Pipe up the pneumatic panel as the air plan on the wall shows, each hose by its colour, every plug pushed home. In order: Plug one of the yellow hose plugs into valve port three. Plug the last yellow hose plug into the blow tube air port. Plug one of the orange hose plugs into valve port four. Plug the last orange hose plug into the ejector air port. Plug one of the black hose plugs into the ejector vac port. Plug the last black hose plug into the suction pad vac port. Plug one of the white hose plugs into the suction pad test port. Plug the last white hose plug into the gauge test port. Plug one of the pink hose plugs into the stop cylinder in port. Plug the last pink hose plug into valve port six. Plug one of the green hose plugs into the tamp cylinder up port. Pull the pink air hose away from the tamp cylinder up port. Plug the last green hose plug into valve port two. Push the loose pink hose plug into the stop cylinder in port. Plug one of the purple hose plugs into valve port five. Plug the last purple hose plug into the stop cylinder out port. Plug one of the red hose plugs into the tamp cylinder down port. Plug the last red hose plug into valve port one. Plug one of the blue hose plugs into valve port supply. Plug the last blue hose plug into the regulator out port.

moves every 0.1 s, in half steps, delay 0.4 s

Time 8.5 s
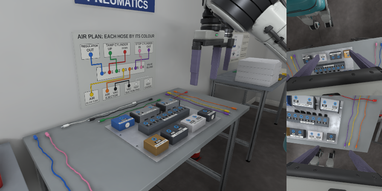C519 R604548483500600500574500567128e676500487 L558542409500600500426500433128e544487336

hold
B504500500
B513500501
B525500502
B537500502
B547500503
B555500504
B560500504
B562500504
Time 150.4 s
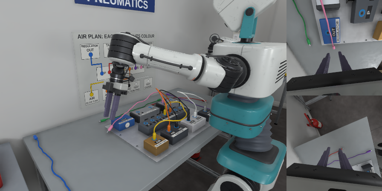C519 R624576567500600500520500402035e690527535 L461598442479595478573500432036e487513386

L501514502
L501528502502502499500
L500530500
L500528500
L500526500
L500524500
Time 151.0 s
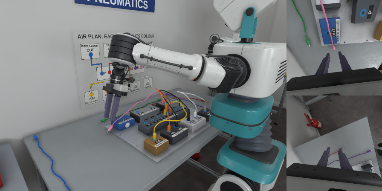C519 R624576567500600500520500402035e690527535 L461600442479595478573500431036e487514386

L500520500
L500516500
L500514500
L500514500
L500510500
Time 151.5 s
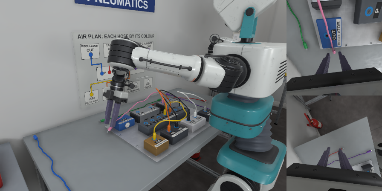C519 R624576567500600500520500402035e690527535 L461607442479595478572500431036e486517387

L500506500
L500504500
hold
hold
L500500500500500500464
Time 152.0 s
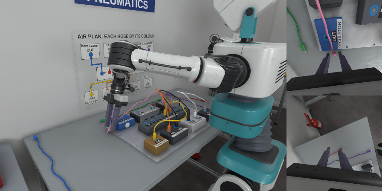C519 R624576567500600500520500402035e690527535 L461611442479595478572500431036e486518388

hold
hold
hold
hold
hold
hold
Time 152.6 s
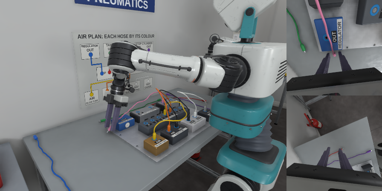C519 R624576567500600500520500402035e690527535 L461611442479595478572500431018e486518388

hold
L505472504502502499500
L514446512503506498500
L535438534507514492500
L558444554510522487500e505474504
L575456564512526483500e505478514
L586468565514526482500e504486519
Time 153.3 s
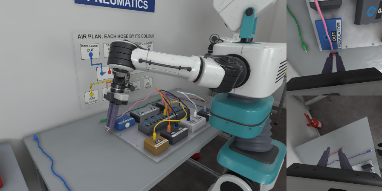C519 R624576567500600500520500402035e690527535 L463605444480596480571501429013e486516386

L592478566513524480500
L594484562512522479500
L597490560513520478500
L599490559514520475500
L599492556512520473500e502506533
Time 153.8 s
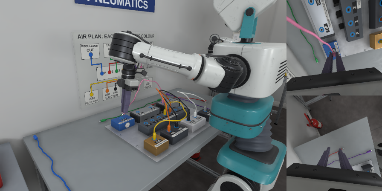C519 R624576566500600500520500402035e690527535 L484594460491599495553500415013e488511390

L601492555512518473500
L602492553511518472500
L604490552510516470500
L604490549509514468500
L605492547509514468500
